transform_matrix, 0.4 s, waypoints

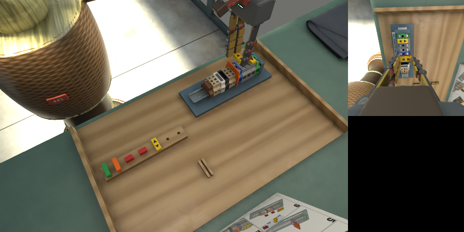R 342 532 147, 4 0 -100, 98 19 4, 34. Camera 738 235 644, -48 12 -87, 33 94 -5
matrix: -0.188 0.981 0.040 0.342 0.982 0.188 0.004 0.532 -0.004 0.040 -0.999 0.147; gripper: 0.034

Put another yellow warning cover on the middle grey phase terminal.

matrix: -0.188 0.981 0.037 0.328 0.982 0.188 0.013 0.566 0.006 0.039 -0.999 0.123; gripper: 0.025
